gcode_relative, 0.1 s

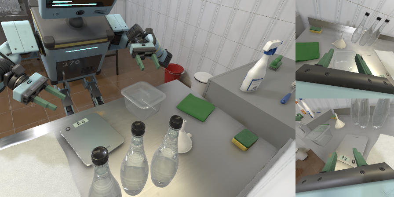R 513 -210 142, 61 64 -46, 70 -71 -6, 50. L 545 179 211, 90 -18 -40, -17 -98 5, 67. Camera 1078 -260 566, -61 51 -61, 58 81 9

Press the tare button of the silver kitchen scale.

T1 G91 G1 X2.3 Y0.7 Z-12.3 A-1.4 B0.7 C-2.4 S43.6
T2 G91 G1 X-3.7 Y-10.2 Z-8.1 A0.0 B1.2 C3.1 S62.1
